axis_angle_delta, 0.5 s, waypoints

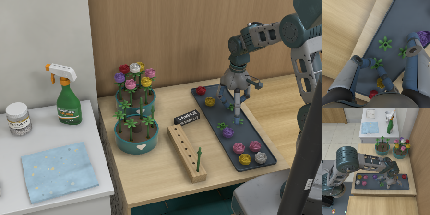R 575 -1 45, 0 1 -100, 26 97 1, 13, tips 0 -16 157, 108 0 150, 0 16 157, -108 0 150. Base. Camera -561 643 1059, 74 -24 -63, -29 -96 2

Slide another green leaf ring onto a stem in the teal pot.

position: -1.4 9.1 6.2; rotation: -0.03 0.05 -1.00 4.6; gripper: 0.0; thumb: 0.0 0.2 -0.1; index: -0.1 0.0 0.0; middle: 0.0 -0.5 -0.2; ring: 0.0 0.0 0.0
base: 0.0 0.0 0.0
